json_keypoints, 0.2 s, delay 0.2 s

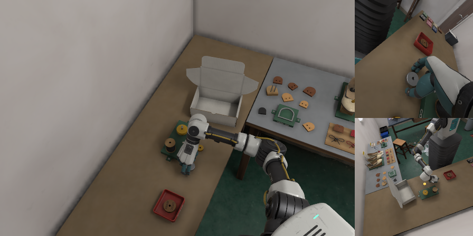R 380 -436 816, 0 0 -100, 17 99 0, 57, tips 15 11 125, 24 83 125, 7 83 125, -10 40 66, -21 39 60. Base. Camera 204 145 2051, 21 -54 -82, -95 -30 -4
{"arm": {"points": [379.5, -435.9, 936.1, 373.2, -473.5, 816.1, 386.1, -398.1, 816.2], "thumb": [14.9, 11.0, 124.5], "index": [23.7, 82.6, 125.4], "middle": [6.6, 82.6, 125.2], "ring": [-9.8, 40.3, 66.3], "little": [-21.5, 39.1, 59.8]}, "base": [0.0, 0.0, 0.000]}

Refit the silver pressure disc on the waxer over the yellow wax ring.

{"arm": {"points": [379.7, -436.0, 936.1, 376.2, -456.9, 816.1, 383.4, -414.8, 816.2], "thumb": [14.9, 20.6, 123.7], "index": [23.9, 73.1, 124.6], "middle": [6.6, 73.7, 124.3], "ring": [-9.8, 40.3, 65.3], "little": [-21.2, 39.5, 59.7]}}
